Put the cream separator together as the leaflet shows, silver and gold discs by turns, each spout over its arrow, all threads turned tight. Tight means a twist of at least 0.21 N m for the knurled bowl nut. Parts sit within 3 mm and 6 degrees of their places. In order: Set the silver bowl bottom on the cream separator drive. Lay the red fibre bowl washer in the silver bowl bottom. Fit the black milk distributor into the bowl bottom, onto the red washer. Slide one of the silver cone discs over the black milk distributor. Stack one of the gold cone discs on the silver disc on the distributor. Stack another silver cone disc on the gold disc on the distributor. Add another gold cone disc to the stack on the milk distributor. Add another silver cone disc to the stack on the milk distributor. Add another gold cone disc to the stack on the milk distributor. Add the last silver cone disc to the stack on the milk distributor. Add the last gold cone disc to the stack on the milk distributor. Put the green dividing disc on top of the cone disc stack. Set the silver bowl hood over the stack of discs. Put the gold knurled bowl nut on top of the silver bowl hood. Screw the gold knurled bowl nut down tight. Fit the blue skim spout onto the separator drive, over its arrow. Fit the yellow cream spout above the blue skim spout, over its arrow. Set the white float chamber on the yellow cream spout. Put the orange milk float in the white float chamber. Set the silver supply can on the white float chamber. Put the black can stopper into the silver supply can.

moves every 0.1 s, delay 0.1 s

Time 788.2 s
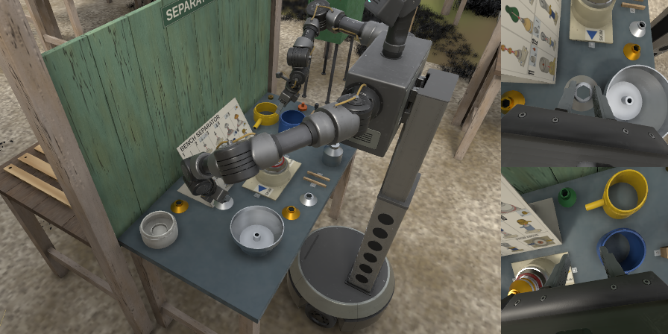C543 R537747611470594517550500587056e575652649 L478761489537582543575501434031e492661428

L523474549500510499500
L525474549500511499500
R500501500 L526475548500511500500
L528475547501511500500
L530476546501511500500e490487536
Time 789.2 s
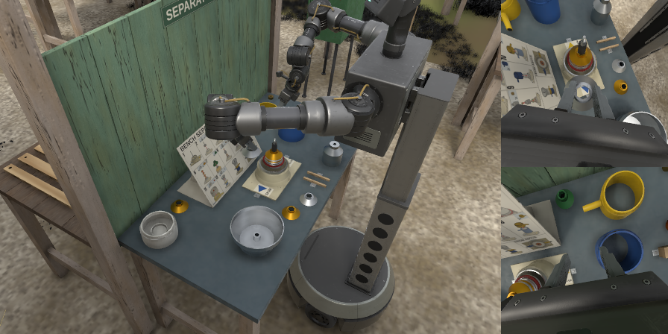C543 R537747613470594517551500586056e576652650 L506737535550582527547500412031e482651460

L545488532500509499500
L541492528501506500500e502497536
L532496523501503500500
L521501515
L511502507500501499500
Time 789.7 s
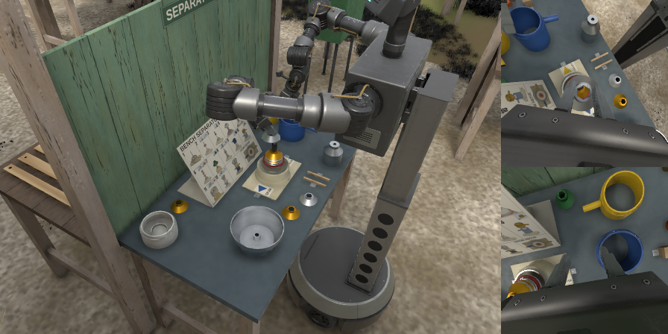C543 R537747613470594517551500586056e576652650 L526732550554582520534500406031e481649479

L504502503
hold
hold
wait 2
L500511499500499501500
L500522499501499501500
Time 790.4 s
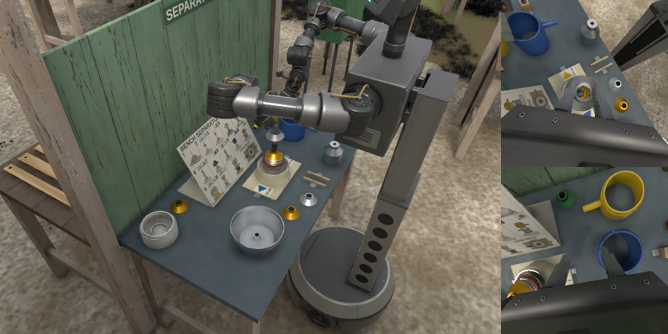C543 R537747613470594517551500586056e576652650 L529733552554582519533500406031e481650481

L500531499
L500532500
L500526500
L501518500
L500513500
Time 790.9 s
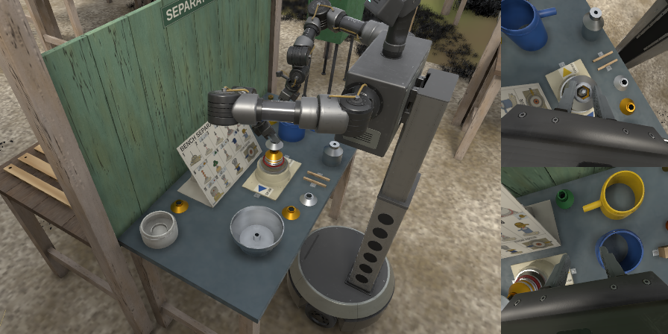C543 R537747613470594517551500586056e576652650 L529746552554582520534501406031e481659483

L501514500
L500518500
L499522500
L500520500
L500513500
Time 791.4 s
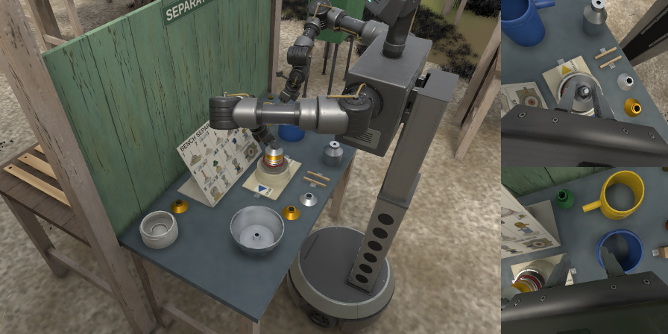C543 R537747613470594517551500586056e576652650 L529754552554582520534501406031e482665484

hold
hold
L500500500
hold
hold
L500500500500500500525
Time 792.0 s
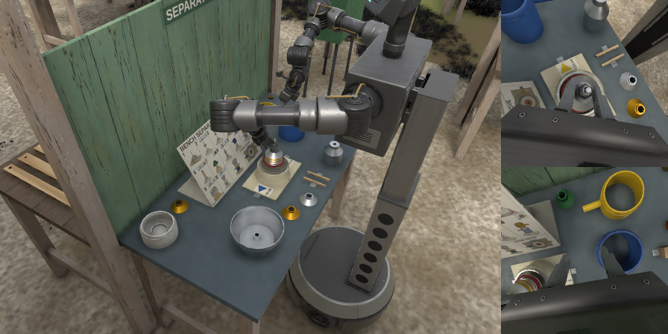C543 R537747613470594517551500586056e576652650 L529757552554582520534501406031e482667485

hold
hold
hold
hold
hold
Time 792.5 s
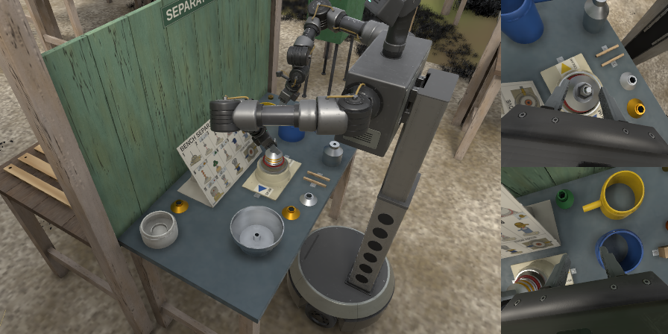C543 R537747613470594517551500586056e576652650 L529757552554582520534501406056e482667485

L497495498
L490486495
L484482486499498501500
L481485474499496502500
L482496461499494503500e496490460
L487509453499493503500e499497455
